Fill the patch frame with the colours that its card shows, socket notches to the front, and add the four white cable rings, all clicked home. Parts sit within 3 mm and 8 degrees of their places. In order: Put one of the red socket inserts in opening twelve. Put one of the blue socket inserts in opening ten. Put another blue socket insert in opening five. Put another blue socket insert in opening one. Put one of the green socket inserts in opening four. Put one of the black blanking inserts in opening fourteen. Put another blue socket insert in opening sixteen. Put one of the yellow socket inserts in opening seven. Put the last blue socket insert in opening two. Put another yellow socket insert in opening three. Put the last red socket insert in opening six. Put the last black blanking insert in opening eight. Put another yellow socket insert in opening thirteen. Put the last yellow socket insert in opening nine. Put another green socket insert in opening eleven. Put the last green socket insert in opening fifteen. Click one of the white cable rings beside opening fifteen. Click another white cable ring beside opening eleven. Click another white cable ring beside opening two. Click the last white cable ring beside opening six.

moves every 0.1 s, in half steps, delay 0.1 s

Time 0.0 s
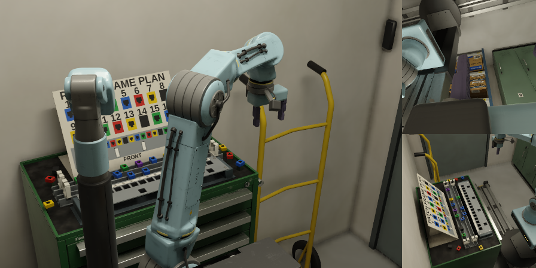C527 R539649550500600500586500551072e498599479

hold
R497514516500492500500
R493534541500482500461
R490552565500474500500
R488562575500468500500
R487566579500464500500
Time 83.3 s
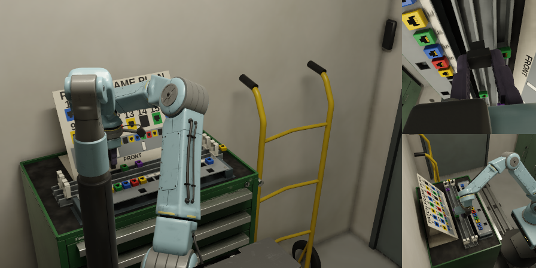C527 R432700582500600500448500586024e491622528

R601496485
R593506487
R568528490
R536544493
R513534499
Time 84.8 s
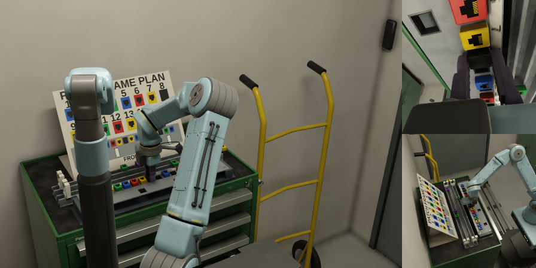C527 R462713577500600500449500586024e507620523

R502510502
R500498502
R500494500
hold
hold
R500494502498502500510
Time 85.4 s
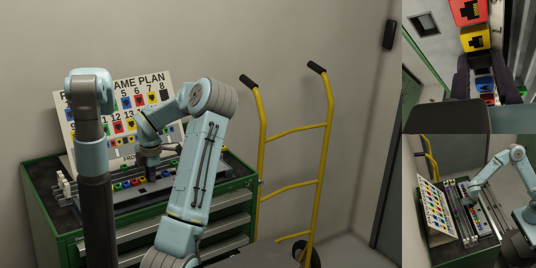C527 R462713577500600500449500586024e507620522

R500494500498502500508
R500496502
hold
hold
hold
R500488498
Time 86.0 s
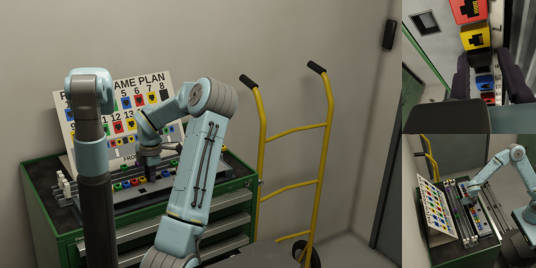C527 R462712577501600499449501586033e507620523

R501476496
R501470496
R502472500
R502484500
R500494500
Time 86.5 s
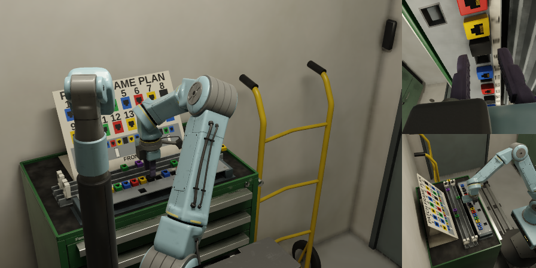C527 R462706577500600500449500586033e507618519

R498500500
hold
hold
hold
B500497500
B500490500
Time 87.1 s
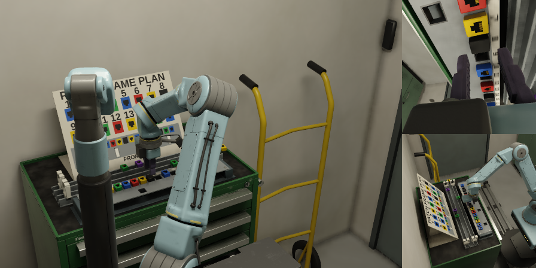C527 R462706577500600500449501586033e507617519

B500478500
B500467500
B500457500
B500449500
B500444500
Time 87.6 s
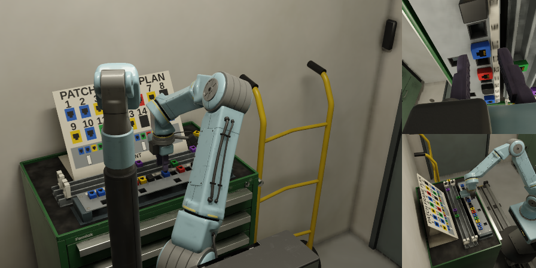C527 R474706584501600500449501586033e518617526

B500439500
B500438500
B500438500
B500441500
B500445500
